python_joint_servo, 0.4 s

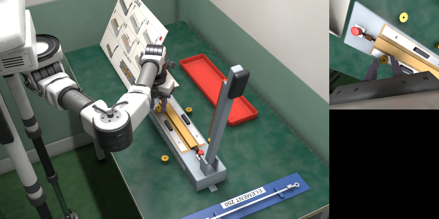R joints 70 95 -91 134 -87 86 -168, 585 -13 91, 0 0 -100, 79 -61 0, 34. Torso joints 575. Base. Camera 359 -1028 1055, 17 71 -69, 96 -27 -3
arm.servo_j([1.214, 1.665, -1.581, 2.344, -1.510, 1.493, -2.925])
arm.gripper.move(0.034)
torso.move(0.575)
base.move(0.000, 0.000, 0.000)

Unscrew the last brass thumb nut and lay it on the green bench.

arm.servo_j([1.211, 1.666, -1.581, 2.343, -1.509, 1.495, -2.939])
arm.gripper.move(0.039)
